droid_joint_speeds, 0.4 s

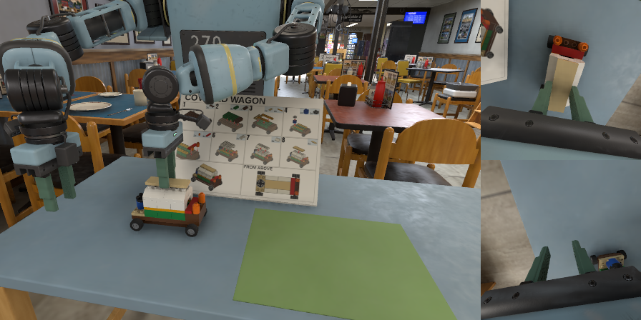R joints 84 28 -85 60 -104 76 -55, 585 -250 115, 1 -1 -100, -100 5 -1, 40. L joints 86 -4 -95 62 -106 78 -24, 476 -72 117, 0 0 -100, 100 -5 0, 31. Torso joints 486. Base. Camera 1044 137 401, -92 -7 -37, -9 100 2

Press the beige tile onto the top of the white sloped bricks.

[0.00, 0.00, 0.00, -0.01, 0.00, 0.00, 0.00, 0.64, -0.02, -0.03, -0.01, -0.08, 0.00, -0.03, -0.04, 0.82, 0.000, 0.000, 0.000, 0.000]
